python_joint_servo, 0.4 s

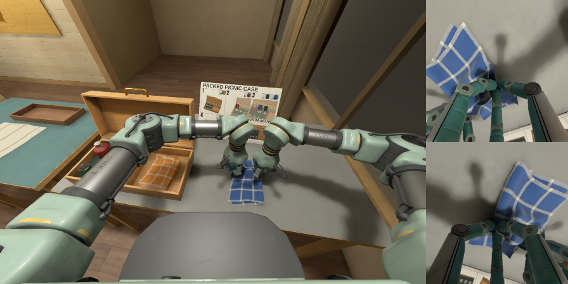R joints 78 46 -91 116 -133 101 138, 438 -204 857, 1 3 -100, 15 99 3, 7, tips 0 -14 144, 9 5 143, -8 5 143. L joints 81 0 -94 85 -129 100 129, 456 -96 856, 0 -3 -100, 27 96 -3, 5, tips 0 12 144, 8 -5 143, -9 -5 144. Torso joints 356. Base. Head 0 46. Camera 107 -3 1392, 69 0 -72, -1 -100 0
right.servo_j([1.366, 0.805, -1.580, 2.020, -2.316, 1.759, 2.406])
right.gripper.move(0.007)
right.move_thumb(0.000, -0.014, 0.144)
right.move_index(0.009, 0.005, 0.143)
right.move_middle(-0.008, 0.005, 0.143)
left.servo_j([1.419, -0.002, -1.645, 1.480, -2.252, 1.747, 2.255])
left.gripper.move(0.005)
left.move_thumb(0.000, 0.012, 0.144)
left.move_index(0.008, -0.005, 0.143)
left.move_middle(-0.009, -0.005, 0.144)
torso.move(0.356)
base.move(0.000, 0.000, 0.000)
head.move(-0.007, 0.799)

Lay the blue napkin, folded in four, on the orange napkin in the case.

right.servo_j([1.547, 0.792, -1.514, 2.082, -2.195, 1.930, 2.390])
right.gripper.move(0.000)
right.move_thumb(0.000, -0.009, 0.142)
right.move_index(0.005, 0.003, 0.141)
right.move_middle(-0.005, 0.003, 0.141)
left.servo_j([1.564, 0.037, -1.539, 1.584, -2.196, 1.910, 2.342])
left.gripper.move(0.000)
left.move_thumb(0.000, 0.007, 0.142)
left.move_index(0.003, -0.002, 0.140)
left.move_middle(-0.003, -0.001, 0.141)
